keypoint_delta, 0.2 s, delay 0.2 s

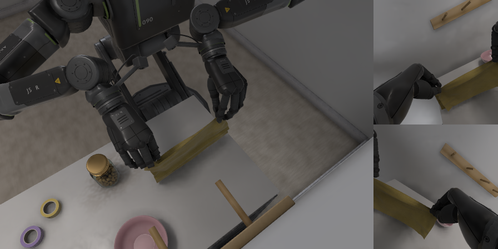R -91 523 237, 26 93 -26, 53 -36 -77, 0, tips 13 48 122, 22 47 125, 1 51 126, -13 47 122, -28 49 109. L 67 523 344, -2 90 -43, -53 36 77, 0, tips 15 -40 125, 22 -52 126, 4 -49 125, -13 -47 121, -28 -49 109. Camera 660, -3 85 52, 100 3 0

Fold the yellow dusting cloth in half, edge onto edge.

R501510500t507530483i496481490m504487493l500501500 L501509501t501479492i498514495m500504498l500499500
